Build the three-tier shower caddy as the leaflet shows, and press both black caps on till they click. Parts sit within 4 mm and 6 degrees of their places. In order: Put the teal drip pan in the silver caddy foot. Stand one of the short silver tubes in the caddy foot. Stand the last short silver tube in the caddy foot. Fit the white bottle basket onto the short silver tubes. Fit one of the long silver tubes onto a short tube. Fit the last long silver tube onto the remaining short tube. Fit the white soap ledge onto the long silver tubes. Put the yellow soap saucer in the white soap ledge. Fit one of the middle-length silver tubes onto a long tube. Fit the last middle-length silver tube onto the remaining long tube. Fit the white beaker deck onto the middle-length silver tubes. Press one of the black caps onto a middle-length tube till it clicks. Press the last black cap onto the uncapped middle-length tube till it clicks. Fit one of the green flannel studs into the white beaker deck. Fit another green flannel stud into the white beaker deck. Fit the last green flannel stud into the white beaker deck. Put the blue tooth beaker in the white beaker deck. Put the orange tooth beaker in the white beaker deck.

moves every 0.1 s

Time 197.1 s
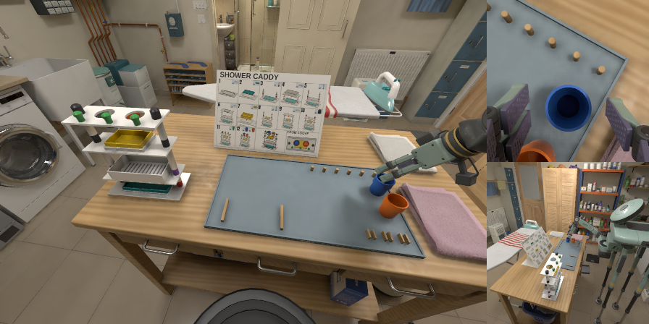C542 R610592348483590540593500537071e595575246 E508542

R501509500500501500500
R501515500
R501519499
R500516499
R500511500500500500474
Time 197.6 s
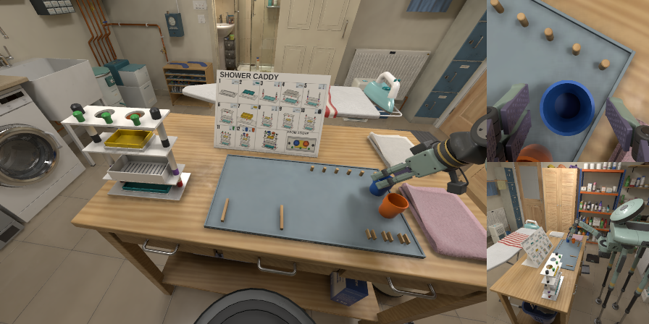C542 R610599348484590540593500537071e595580244 E508542

R500505500
R500503500
hold
hold
hold
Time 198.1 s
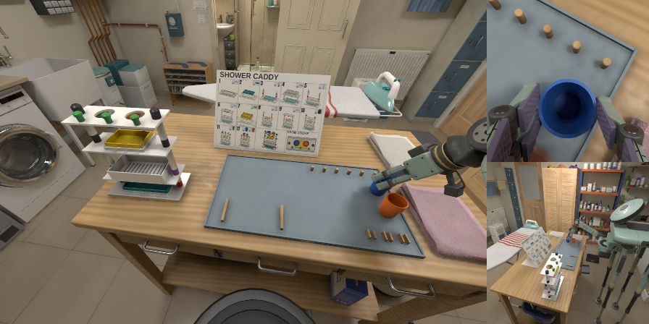C542 R610601348484590540593500537051e595582244 E508542

hold
hold
R500496500500500500490
R500490500e500492500
R499481500e501485503
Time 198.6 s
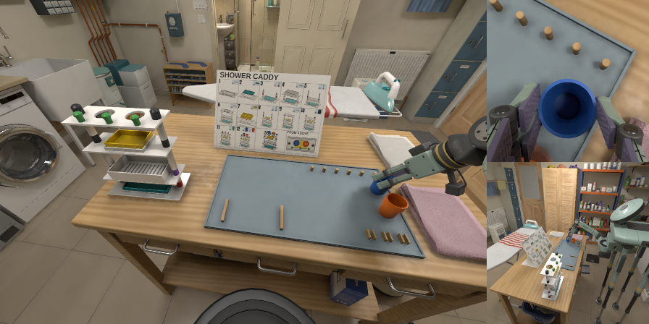C542 R610600348484590540593500537050e595581244 E508542

R499472500e501482505
R498462501500499500500e500478508
R496454501e499473509
R492450500500498500500e498470511
R488448501500497500500e497468514
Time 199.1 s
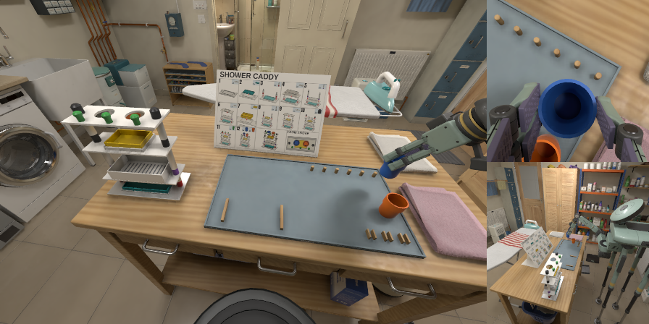C542 R608578348483590540592500538050e595567248 E508542

R483448501500496500500e496468515
R478451502500495500500e494469513
R473455502500493500500e492466509
R466457503500492500500e490465508
R461464503500491500500e491473509
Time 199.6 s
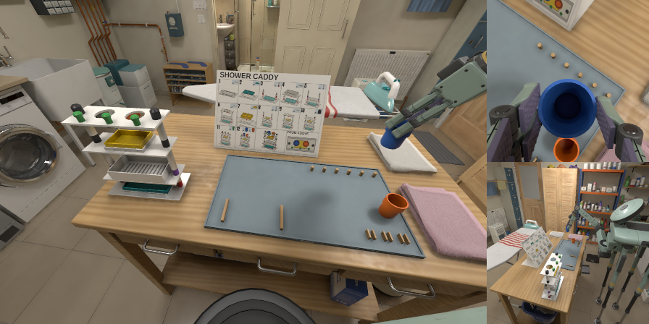C542 R595552349479590538588500548050e591549254 E508542

R456471503500489500500e493482511
R453478504500488500500e494488512
R450483504500488501500e495491513
R447488504500487501500e496494514
R446491504500487501500e496495515
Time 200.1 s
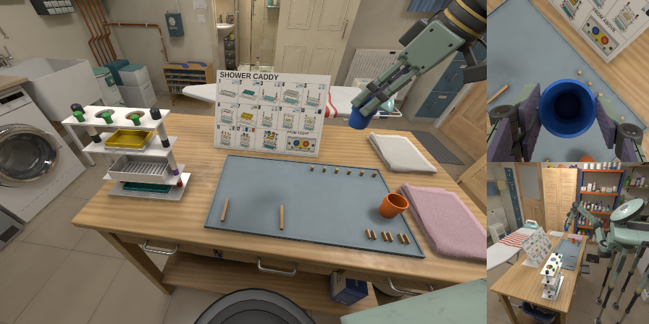C542 R569541351472590533575500566050e588542261 E508542

R446492504500487501500e495495518
R447493504500487501500e493494519
R446493504500487500500e492493521
R447492503500487500500e491493523
R445492503500487501500e490497530
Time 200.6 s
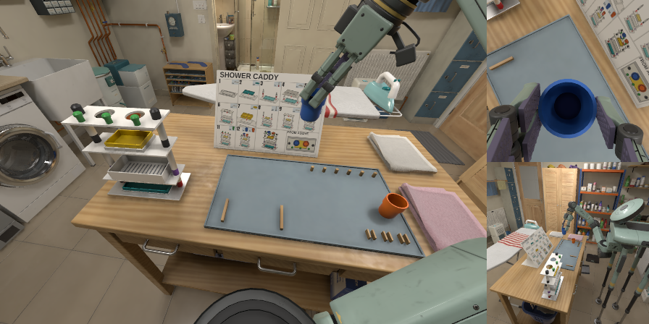C542 R539536353465590524557500582050e583538272 E508542

R447493504500487501500e488498531
R447493504500487501500e485494530
R447492503500487500500e482491528
R446492503500487500500e479490530
R446492504500487501500e477490529
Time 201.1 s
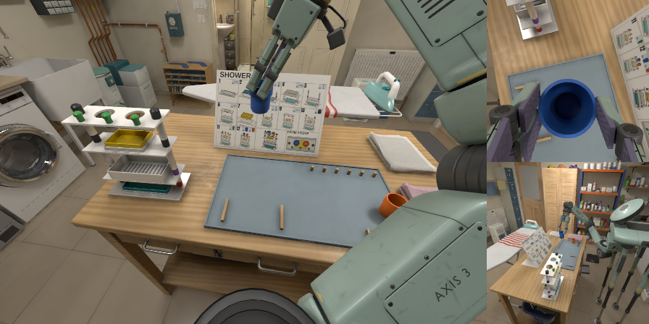C542 R510532355460590515535500594050e574534288 E508542

R447493504500487501500e475490529
R446493504501487500500e472490529
R446492504501487500500e469494533
R447492503500487501500e466496533
R446493504500487501500e463496531
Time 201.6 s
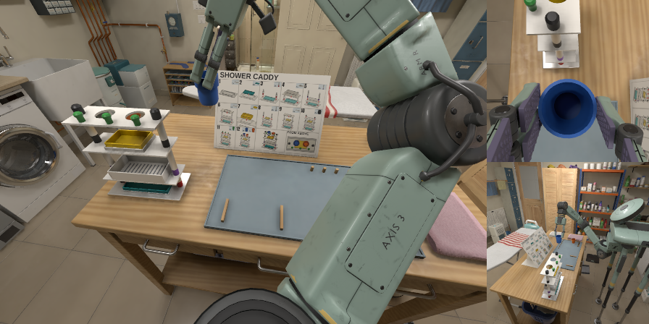C542 R481528357457590504511501599050e558530305 E508542

R447493504501488501500e458501534
R447492503501488501500
R447493503500487500500
R447493503500488500500
R446494504501488501500e449492514
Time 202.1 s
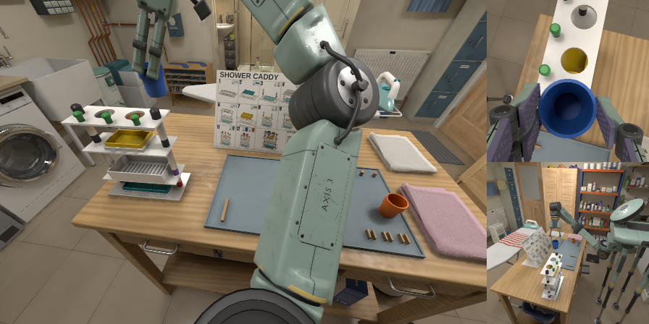C542 R452524358457590493487501599050e531528320 E508542

R447497504501487501500e448493510
R447498503501487501500e445495507
R449503504501488500500e445498504
R451507504501489500500
R463512503501492501500
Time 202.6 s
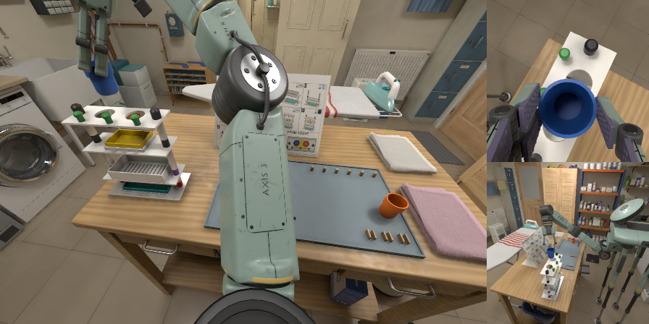C542 R424524360460590483464501593050e501526324 E508542

R474516502501494501500
R487515502
R494512501500499500500
R499507501
R500504500
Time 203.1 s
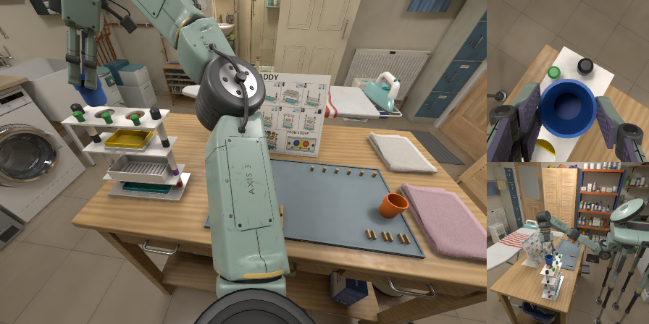C542 R416531361461590482458500591050e496530326 E508542

hold
hold
hold
R500504500
R501508501
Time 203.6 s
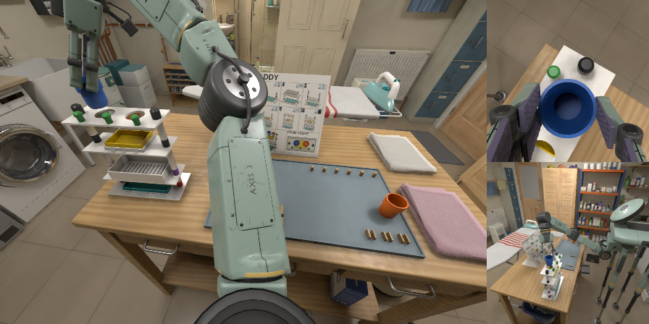C542 R416533361461590482458500591050e497530326 E508542

R501510501
R501511501e509504503
R500510500
R500508500
R500507500
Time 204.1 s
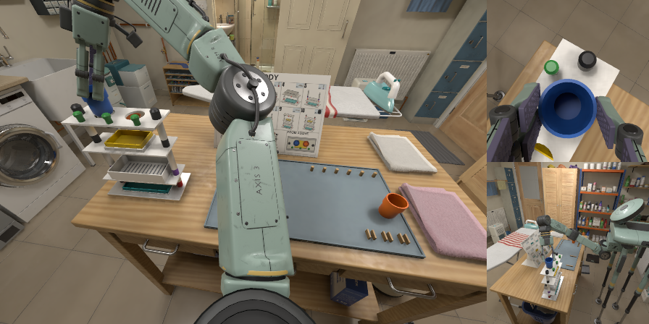C542 R416538361460590482459500591050e501533328 E508542

R500508500
R500510500
R500514500
R500516500
R500515500
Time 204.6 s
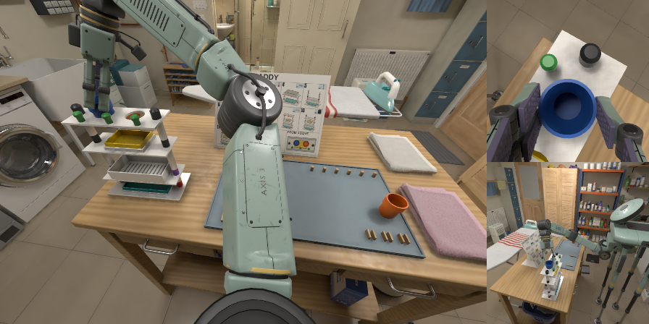C542 R416545361460590482459500591050e504537330 E508542

R500511500
R500507500500500500512e505501500
R500504500
R501502500
R500501500
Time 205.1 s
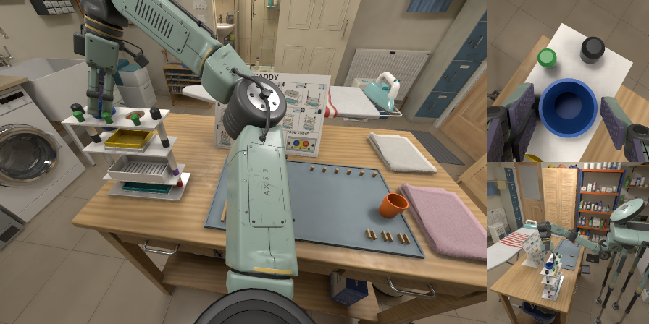C542 R416548361460590482459500591063e507538331 E508542

hold
hold
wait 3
R500496500
R500491500
R501482500
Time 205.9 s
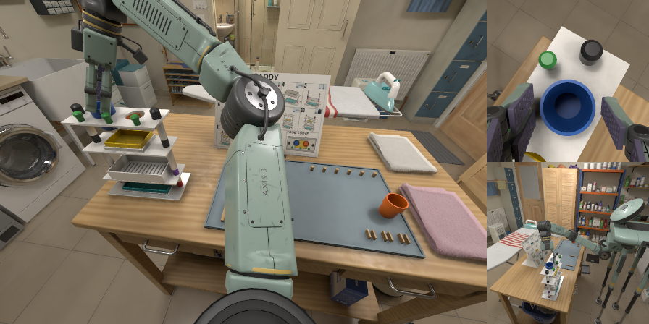C542 R416545361461590482459500591062e506537330 E508542

R506476499500501500500
R520477496500504500500
R536484494500507500500e536492494
R548495493500510499500e553497493
R551503492500511499500e558503491
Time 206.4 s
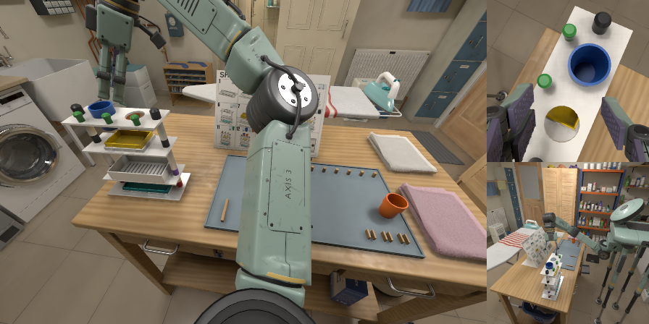C542 R433537358459590487470500595062e517533327 E508542

R552509491500510499500e558508489
R552512491499510499500e555510486
R551514492499510499500e552511483
R551514492499510499500e549512480
R552515491499510499500e547514478
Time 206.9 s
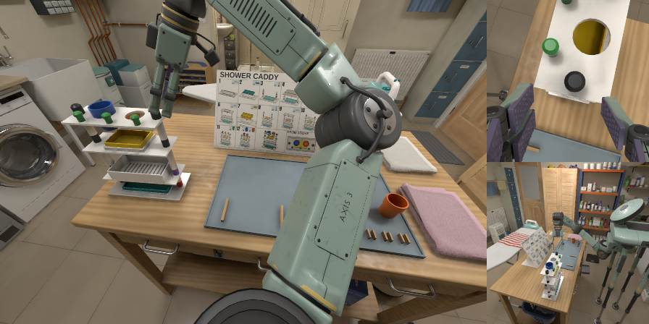C542 R460544354458591496489500599062e547538319 E508542

R552516491499510499500e545514475
R552516491500510498500
R551515491499510498500
R552515491499510499500e537516469
R551516492499510499500e534515467
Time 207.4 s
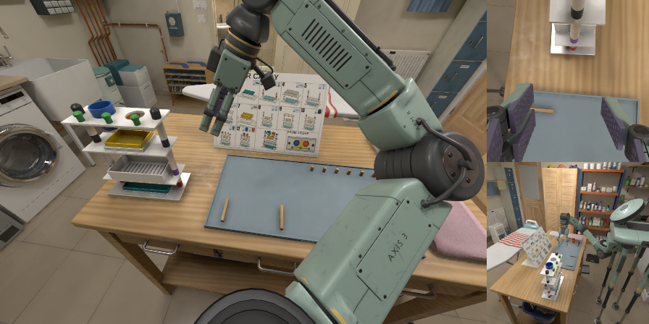C542 R488552349459591504508500600062e570547304 E508542

R551515492499511499500e531516466
R551515492499510498500e528515464
R551515492500510498500e526505455
R551515491500510499500e524504452
R552515491499510499500e520510458
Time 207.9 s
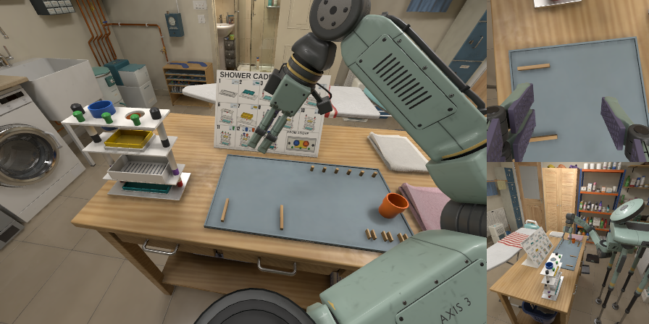C542 R516560344462592511528500596062e586553281 E508542

R550515492499510499500e515507459
R550516492499511498500e513503454
R551514491499511498500e510505459
R551514491499510499500e508511465
R552516492499510499500e505505463
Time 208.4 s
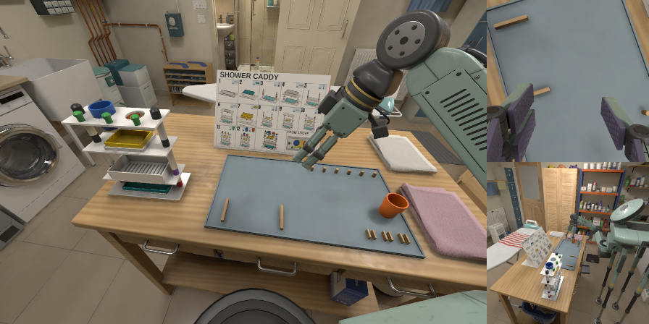C542 R543569340466593517546501589062e593558260 E508542

R551516492500511499500e502498461
R551514491500511498500e501501466
R552515491500510499500e501508473
R552516491499510499508
R551515491499511499500
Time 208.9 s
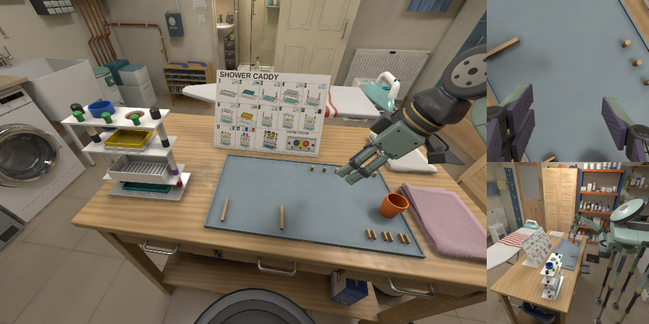C542 R571577335471593522562501578066e594562243 E508542

R550515491499511499500e500510483
R550516491499510498500e499507483
R549517492499510498500e499507487
R546518493500510499500e499507489
R542517493500509499500
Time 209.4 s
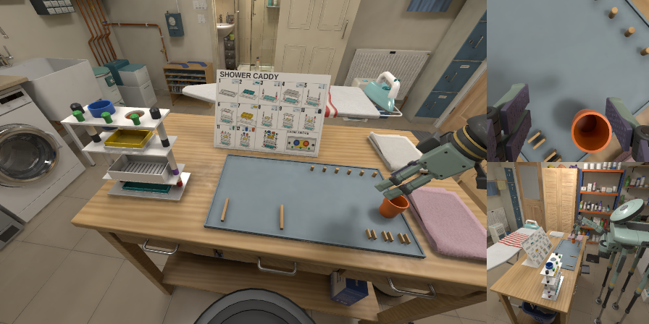C542 R597586330476594526576501565070e594566235 E508542

R533516494500507499500
R523514496499505499500
R513510499499503499500
R506507500
R503505500
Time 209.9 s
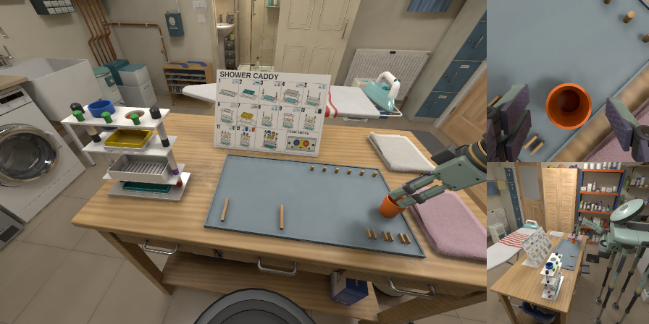C542 R607592329479594527580501560070e594570234 E508542

hold
hold
hold
R500504499500501500500
R500509499
R500515500e499506494
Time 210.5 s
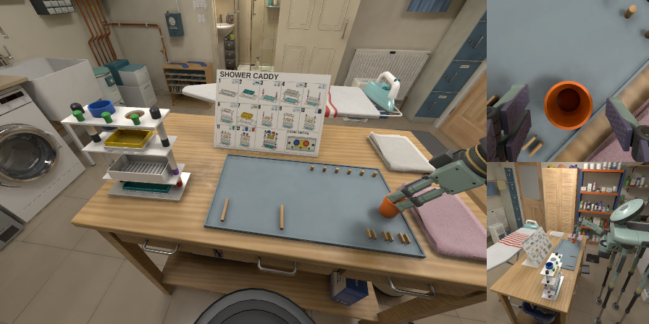C542 R607595329479594527580501560070e594571233 E508542

R500519500
R500516499
R500510500500500500475
R500505500
R500503500
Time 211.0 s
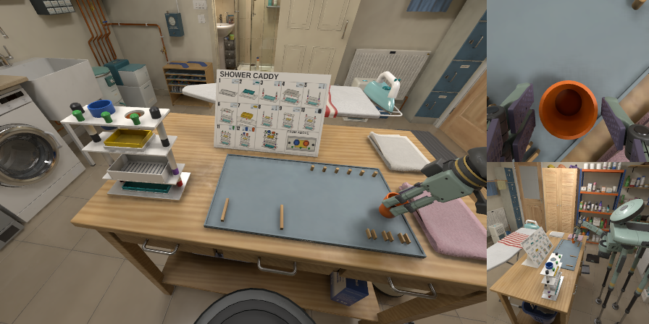C542 R607601329479594527580501560059e594575232 E508542

hold
hold
R500499500500501500492
hold
hold
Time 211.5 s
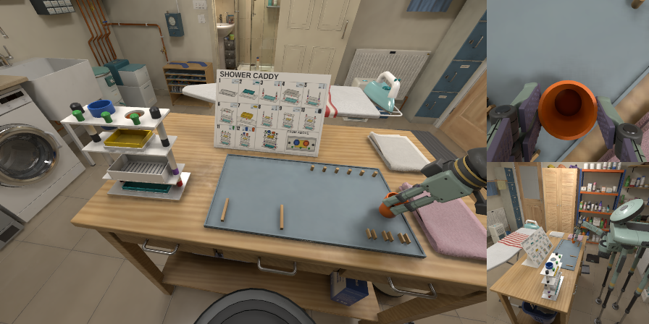C542 R607601329479594527581501559050e594575231 E508542

R500496500
R500491500
R500481500
R499473500e500483504
R497463501e500477507
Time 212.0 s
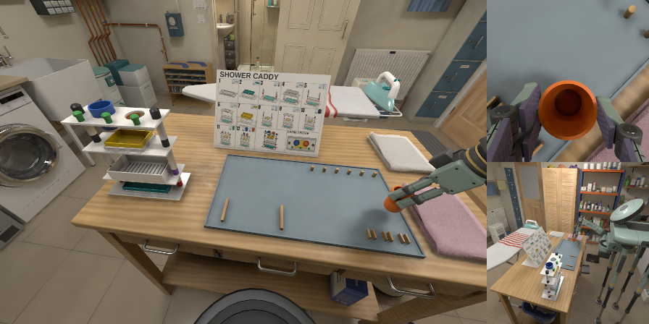C542 R607592329479594527581501559050e594571233 E508542

R494454502e499474509
R489450502500499500500e496464507
R485450503e492457503
R479452504e492462505
R473455505e493471508
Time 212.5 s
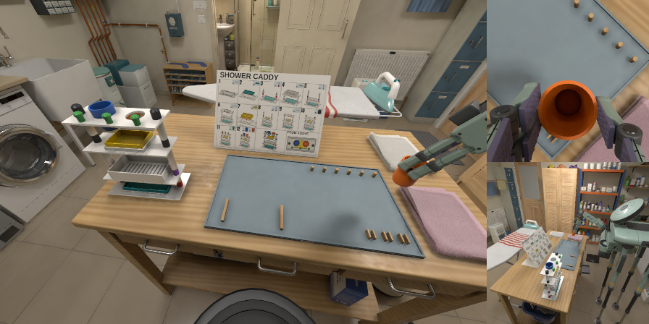C542 R599566330480594527580500559050e591552236 E508542

R467459506e493475508
R461463507e493478509
R457469507500499500500e493480508
R453475508
R451482509
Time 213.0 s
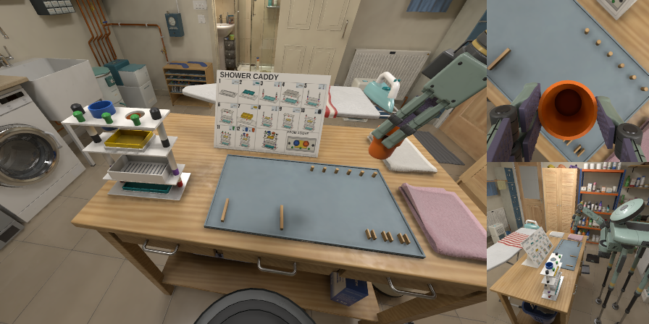C542 R576548334480594527580500560050e587540241 E508542

R449486509
R448488509500499501500e500497519
R448489509e501501525
R448490509e499498527
R448490509e497497530
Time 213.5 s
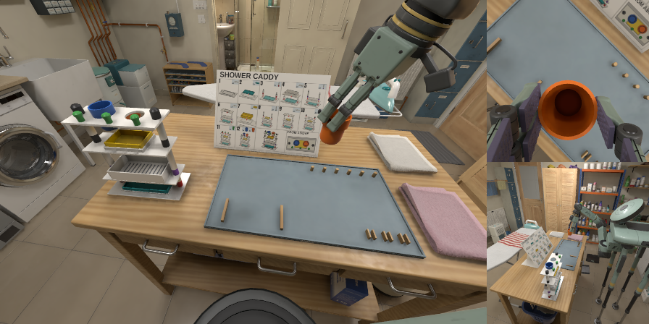C542 R547542339479594527580500560050e586537252 E508542

R447489509e495495532
R448490509500499501500e491489528
R448489509e486482524
R448489509501499500500e485485529
R447490509e484489535
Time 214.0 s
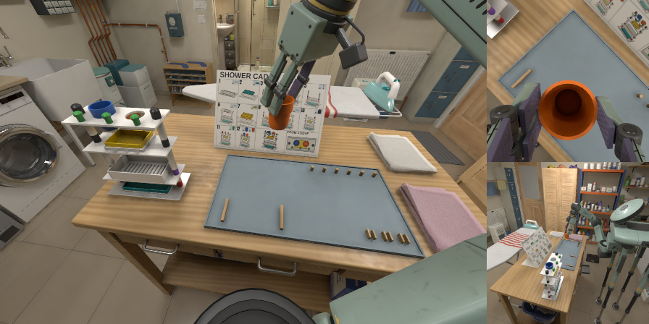C542 R519536344479594527579500561050e580530268 E508542

R449490509e483492539
R448489509500499501500e479493542
R448490509e475495544
R448490509e471493540
R448489510e468493539
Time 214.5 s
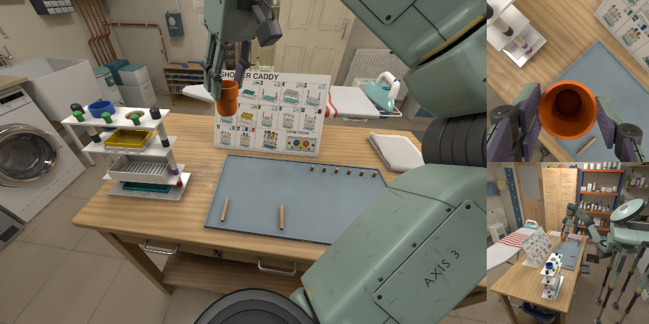C542 R491530348479594526578501562050e567525290 E508542

R447489509501499500500e464495541
R447490509e461495538
R448491509e459492529
R449491509e457494527
R447493509501499501500e454499529
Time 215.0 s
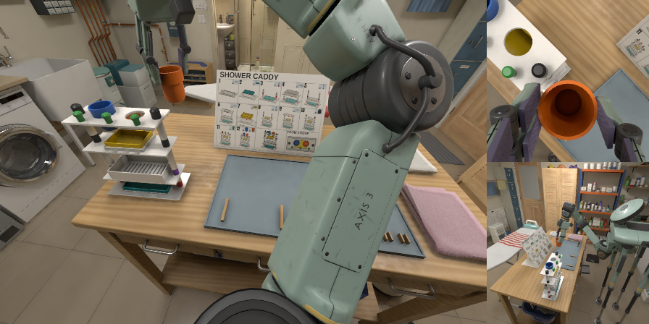C542 R462525353479594526578500563050e545522309 E508542

R447496509e453501527
R449500509e455502522
R453504508e459503517
R463510507e471504512
R474515505e484505508
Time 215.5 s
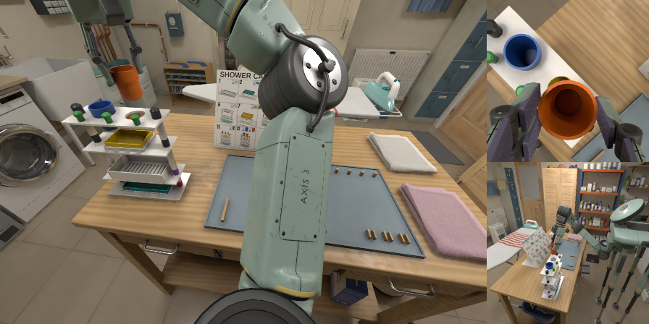C542 R438527357479594526578500563050e522522319 E508542

R486515503500499501500e495506506
R495511501
R499507501
R500504501
hold
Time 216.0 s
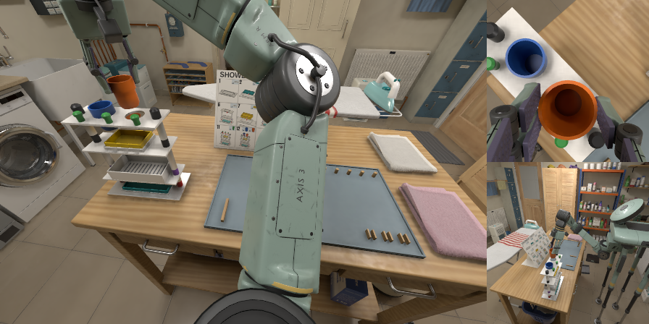C542 R435532358478594526577501564050e521525321 E508542

hold
hold
R500504499
R501508499
R501510500
R500511500
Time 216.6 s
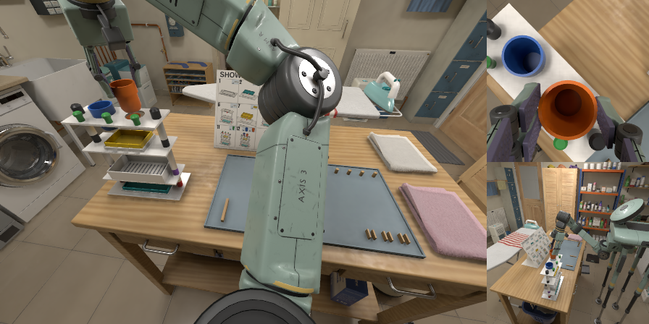C542 R435535358478594526577501564050e522526322 E508542

R500510499
R500509499
R500507500
R500507500
R500510500
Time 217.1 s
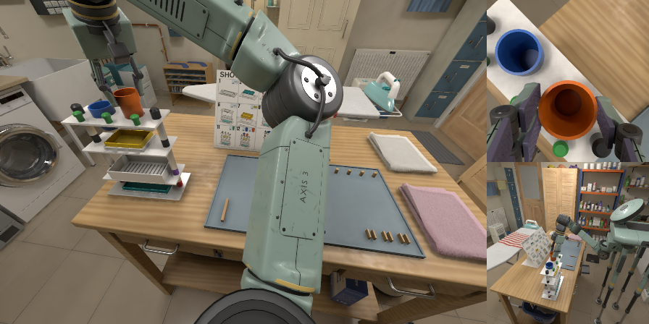C542 R435539357478594526577501564050e524529323 E508542

R500514501
R500516501e506505502
R500516500
R500512499
R501508500500500500512
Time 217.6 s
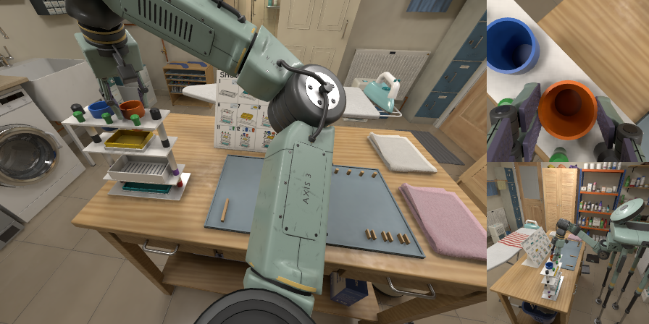C542 R435547358478594526577500564050e527532325 E508542

R501504500
hold
hold
R499500500
hold
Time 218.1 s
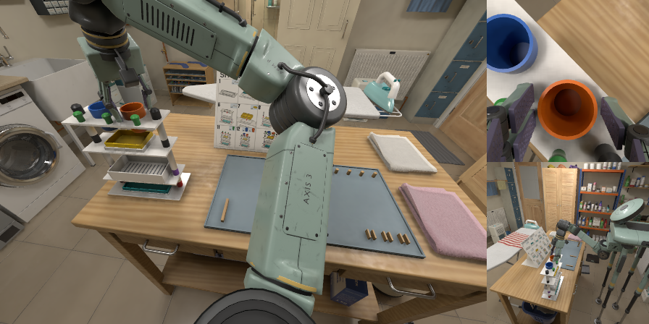C542 R435548358478594526577500564062e527533325 E508542

R500500500
hold
R500496500
R500491500
R502484499
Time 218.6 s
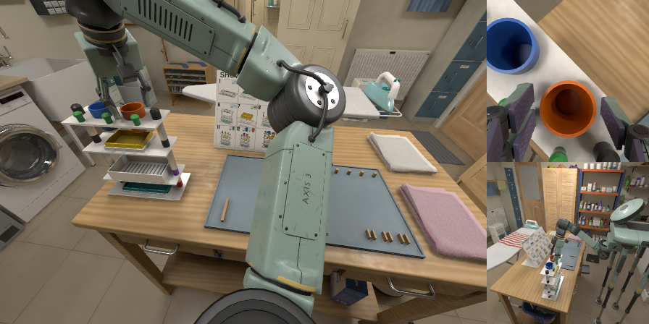C542 R436546358478594526577500564062e527532325 E508542

R507479497
R517481494499500499500e509491491
R527486491499500499510
R529491489499500499500
R526495490499500499522
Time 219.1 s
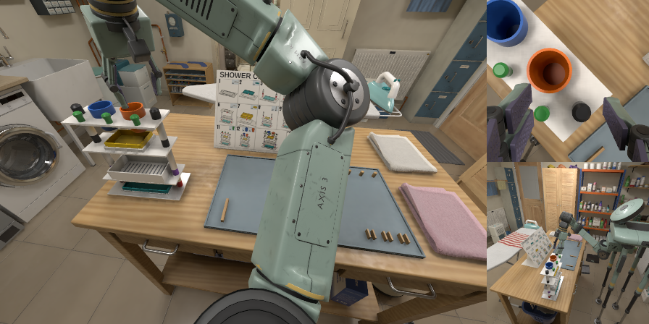C542 R447538353479594525577500564069e532529321 E508542

R525496491
R527496491499501499523
R529496490498500499500e520501491
R530496489498500499518
R528497490
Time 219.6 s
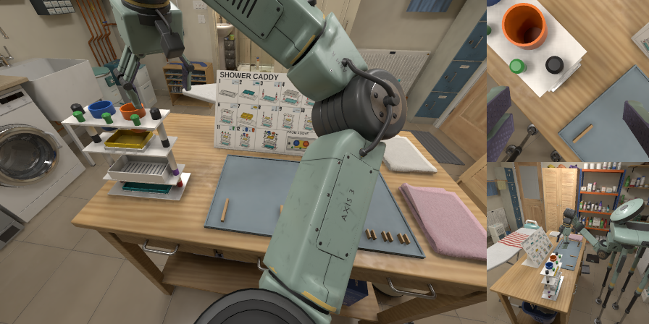C542 R462535348480595524577501564102e544531317 E508542

R525497491499500499500
R522498492499500498500
R521499492499500498513
R523500491e516503491
R525501491499500499500e521500483
